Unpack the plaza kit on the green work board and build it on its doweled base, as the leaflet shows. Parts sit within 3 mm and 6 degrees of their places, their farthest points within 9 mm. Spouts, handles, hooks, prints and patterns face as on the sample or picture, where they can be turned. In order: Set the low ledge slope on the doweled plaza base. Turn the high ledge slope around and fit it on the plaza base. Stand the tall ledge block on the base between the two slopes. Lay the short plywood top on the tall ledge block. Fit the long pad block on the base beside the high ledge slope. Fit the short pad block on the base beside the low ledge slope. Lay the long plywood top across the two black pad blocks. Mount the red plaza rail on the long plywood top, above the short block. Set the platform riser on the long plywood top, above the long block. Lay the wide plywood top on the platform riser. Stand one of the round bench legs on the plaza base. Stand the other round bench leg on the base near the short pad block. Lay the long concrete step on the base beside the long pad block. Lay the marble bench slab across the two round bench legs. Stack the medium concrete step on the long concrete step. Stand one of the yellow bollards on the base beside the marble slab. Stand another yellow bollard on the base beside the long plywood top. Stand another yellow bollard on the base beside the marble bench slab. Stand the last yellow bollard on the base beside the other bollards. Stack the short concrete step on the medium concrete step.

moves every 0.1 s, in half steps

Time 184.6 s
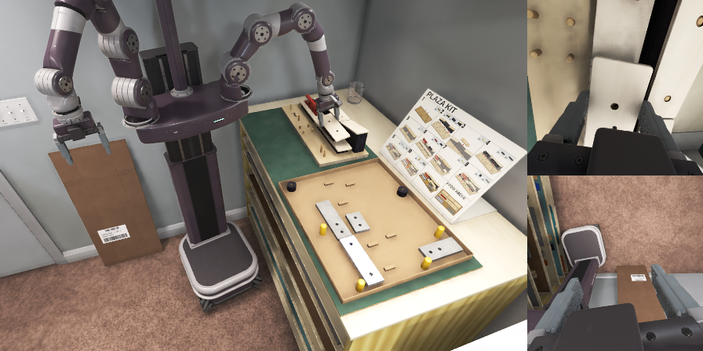C542 R368646438500600501412501453094e383546490 L573705575521598506594478527068e531587563

hold
hold
L498498500500498500510
L498498500500498500508
hold
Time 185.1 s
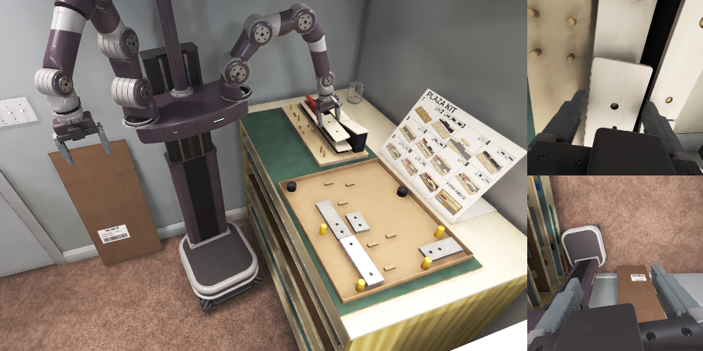C542 R368646438500600501412501453094e383546490 L573705575521598506594479528076e531587563

hold
hold
hold
hold
hold
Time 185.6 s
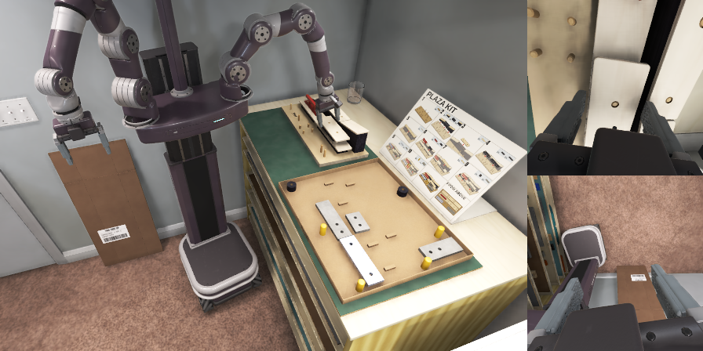C542 R368646438500600501412501453094e383546490 L573705575521598506594479528076e531587563

hold
L498498498
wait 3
L496492499497500504500
L496484499496500512500
L494472499495500520500
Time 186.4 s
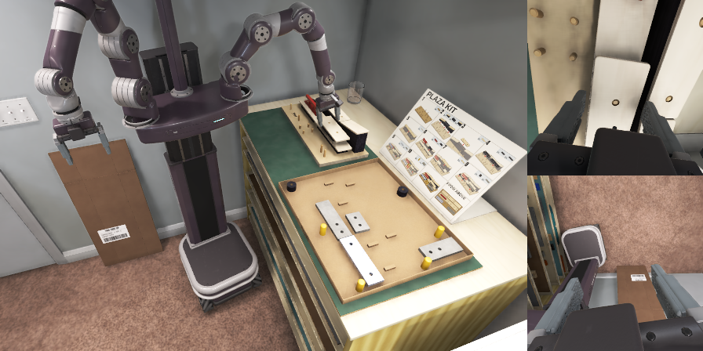C542 R368646438500600501412501453094e383546490 L573704575517598505594482528076e531586563

L491464495493500525500
L490468487493500521500
L487480474496500516470
L484496450497500508500
L479506427
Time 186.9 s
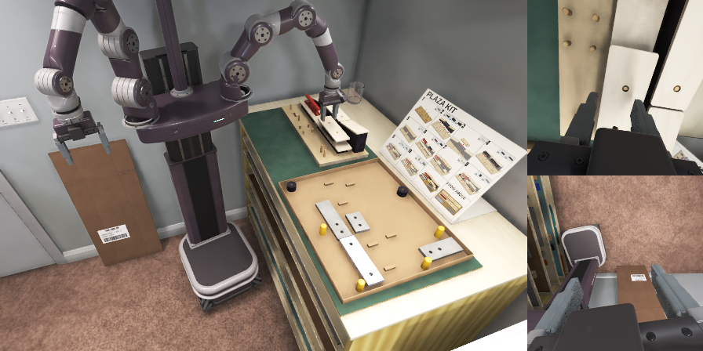C542 R368646438500600501412500453094e383546490 L570698569501600500596499528046e531583560

L472510408
L467510399
L463512398
L461512398
L456514402
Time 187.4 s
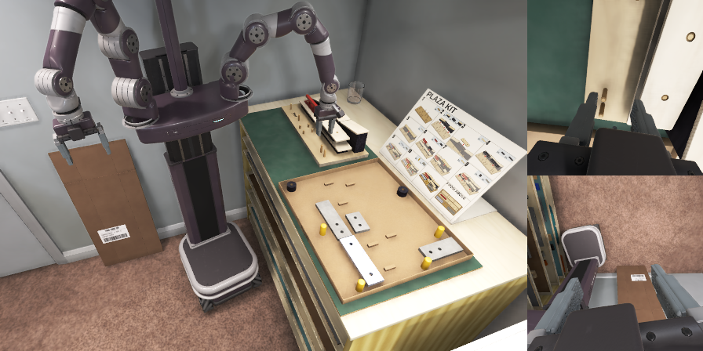C542 R368646438500600501412500453094e383546490 L562702543501600500596499528046e531582544

L452518405
L448520406
L443522408
L441522410
L441520412
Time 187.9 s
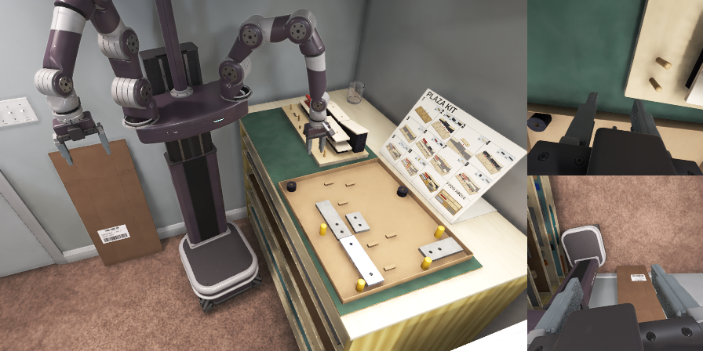C542 R368646438500600501412500453094e383546490 L549707519501600500596499528046e528584526

L439520411
L437520411
L435520413
L436518415
L440518422
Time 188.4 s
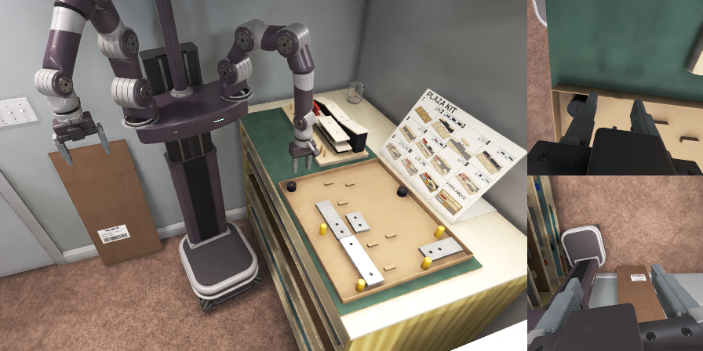C542 R368646438500600501412500453094e383546490 L532713495501600500596499528046e519588506

L447514430
L460510450
L476506469
L490502487
L496500497500502502500
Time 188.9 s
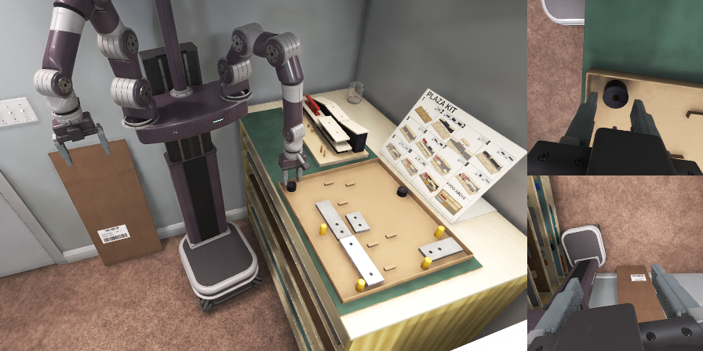C542 R368646438500600501412501453094e383546490 L523716483501600499596499528046e512590496

hold
hold
L500510502
L502522502498498500500
L502528502
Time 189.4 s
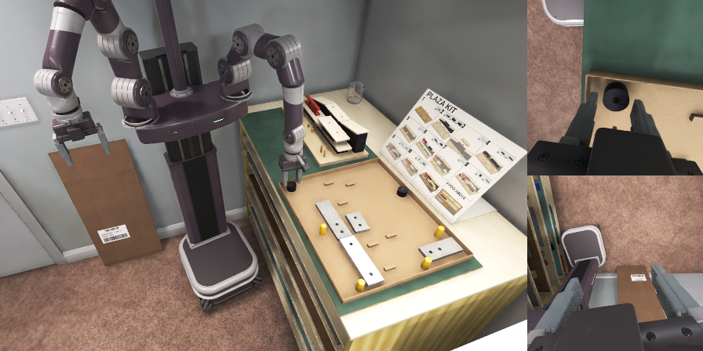C542 R368646438500600501412501453094e383546490 L523718483500600499596500528046e513593496

L500528502
L500522502
L499512504
L500504502
hold
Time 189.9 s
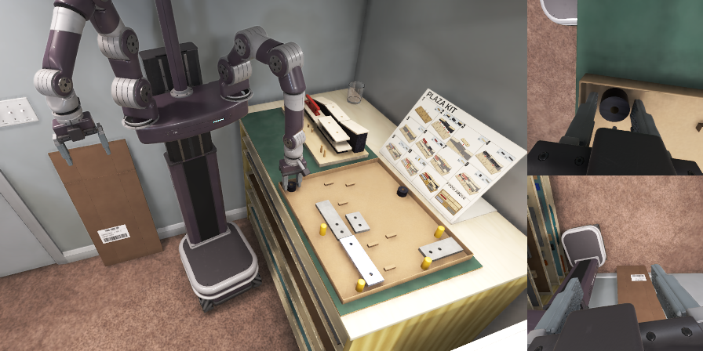C542 R368646438500600501412501453094e383546490 L523723484500600499596500528046e514597495

hold
L500498502500500498460
L500498502500500500460
L498498502500500500462
hold
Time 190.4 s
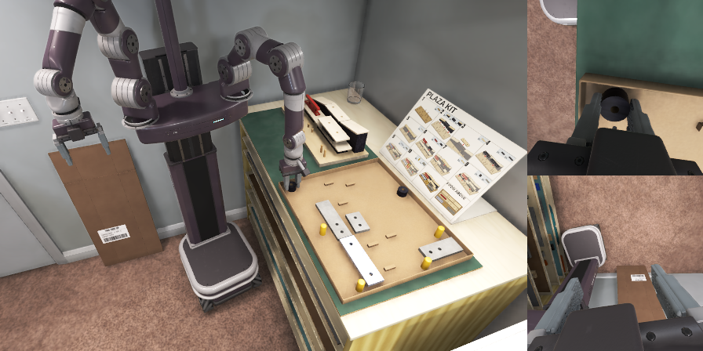C542 R368646438500600501412501453094e383546490 L523723483501600499596500528037e515597494

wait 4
L499500504
L501500506
hold
hold
hold
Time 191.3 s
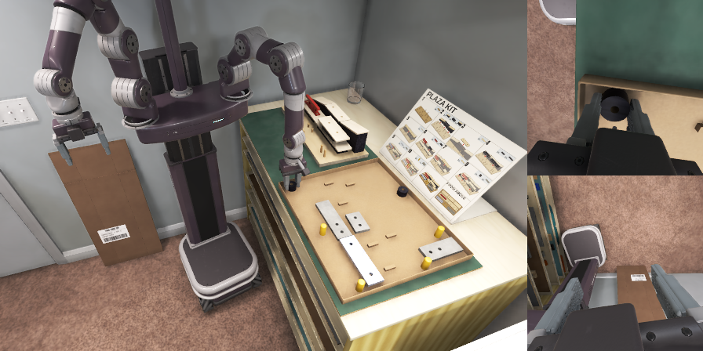C542 R368646438500600501412501453094e383546490 L524723484501600499596500528037e515597495

L498486502
L499468504
L506446515
L512434532502500500500
L526442560
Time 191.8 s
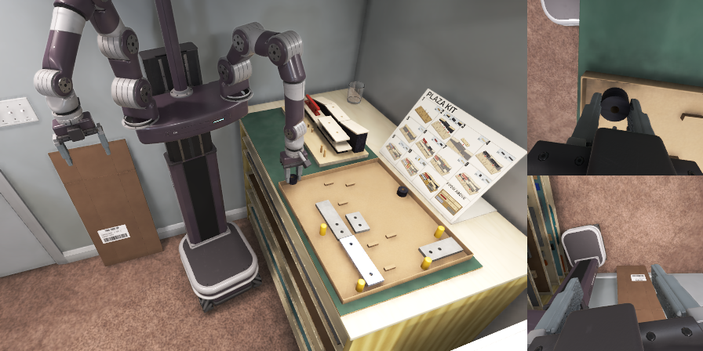C542 R368646438500600501412501453094e383546490 L525714487501600499596499528037e514588499

L539458584
L548474599
L551484605
L550488607
L548486609
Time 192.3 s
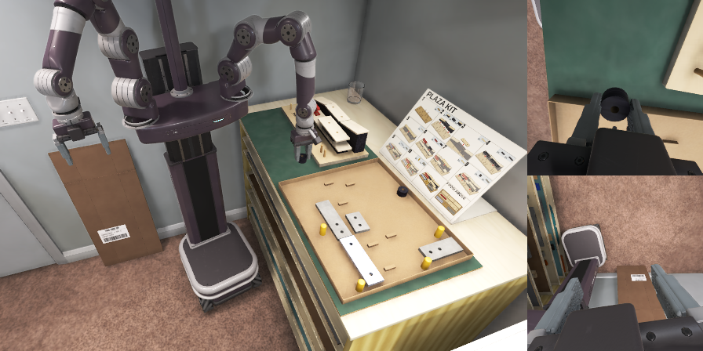C542 R368646438500600501412501453094e383546490 L536707509501600499596500528037e523581519

L544484611
L542484612
L538484614
L533484615
L529484615
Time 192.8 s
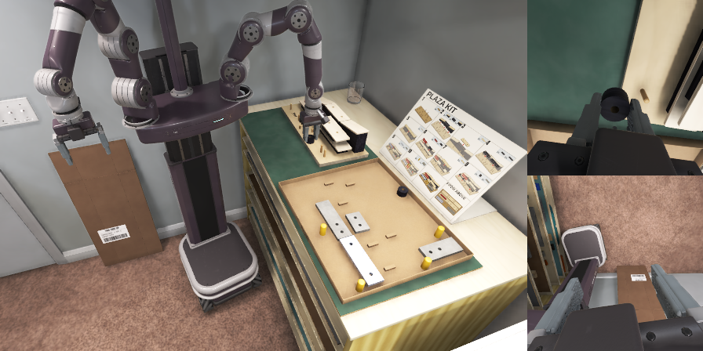C542 R368646438500600501412501453094e383546490 L548703540501600499596499528037e527579542

L527484615
L525484616
L523484616
L519484617
L509486616
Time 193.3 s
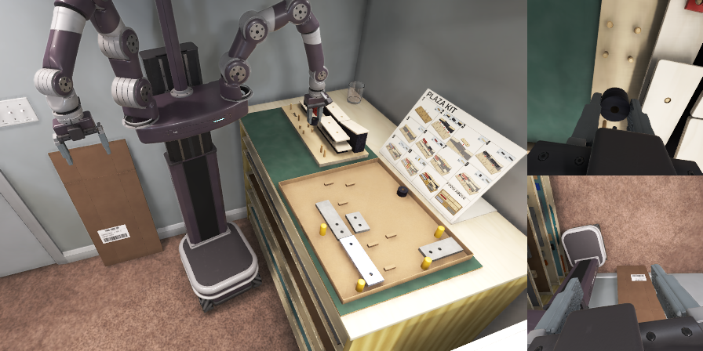C542 R368646438500600501412501453094e383546490 L554699570501600499596499528037e526578562

L497490617
L485496617
L475506616
L467512613
L459514610
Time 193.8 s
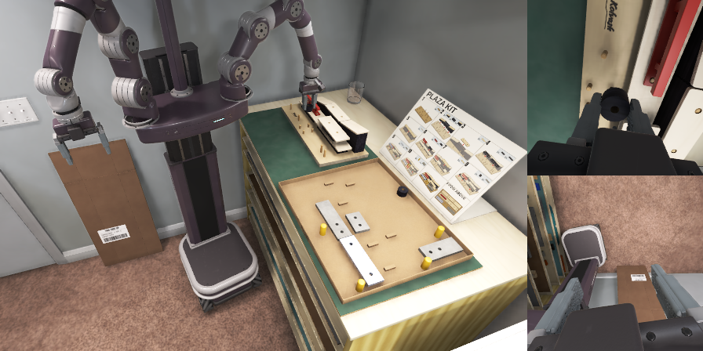C542 R368646438500600501412501453094e383546490 L550699601501600500596499528037e521582581

L452516607
L446518604
L444518602
L447518596
L453518585
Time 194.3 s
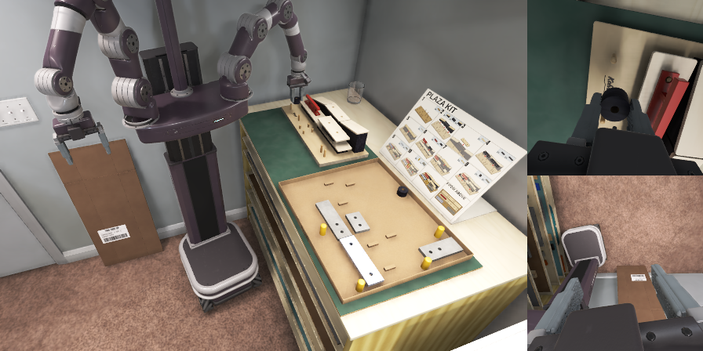C542 R368646439500600501412501453094e383546490 L537704628501600500596499528037e512589597

L466520558
L482518532500502500500
L492512511
hold
hold
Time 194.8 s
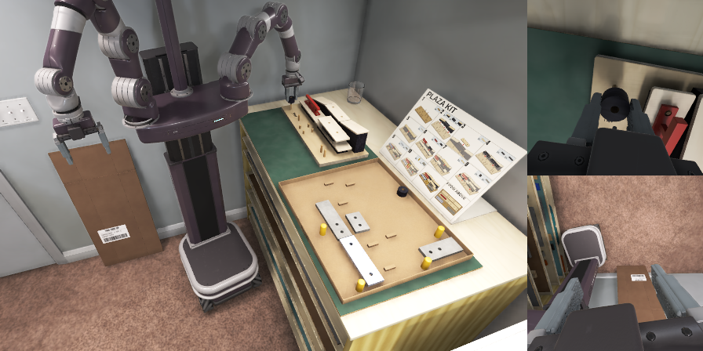C542 R368646439500600501412501453094e383546490 L533708637501600500596499527037e509594603

hold
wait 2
L499498496
hold
hold
L501496496
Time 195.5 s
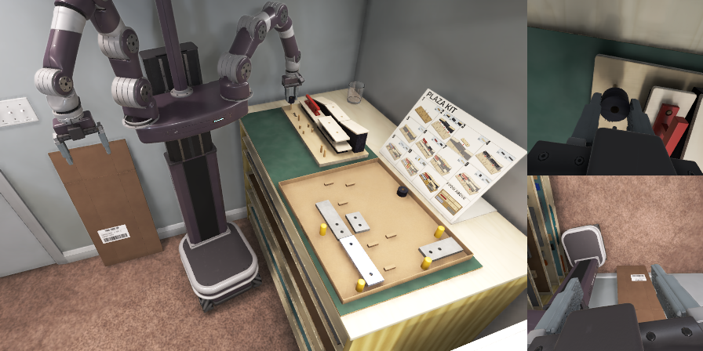C542 R368646439500600501412501453094e383546490 L533708636501600500596499527037e509594603

hold
hold
L498500498
L498504498
L498508498
L499510496
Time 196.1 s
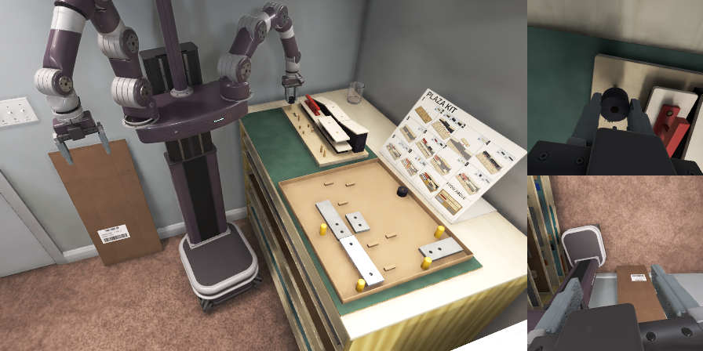C542 R368646439500600501412501453094e383546490 L533709636501600500596499527037e509595603

L499510496502500500500
L500508498
L500508498
L500508498
L498508498
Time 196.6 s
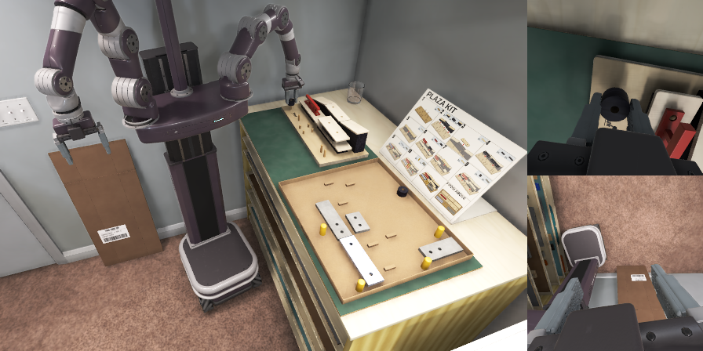C542 R368646439500600501412501453094e383546490 L533712636500600501596499527037e510597603

L498510498
L498510498
L498512498
L498512498
L498512498
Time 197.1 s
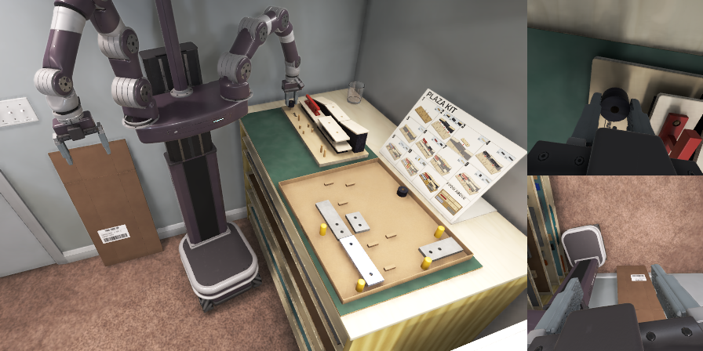C542 R368646438500600501412501453094e383546490 L533714636501600501596499527037e510599604

L498510498
L499512496
L499512496
L498512498
L498512498
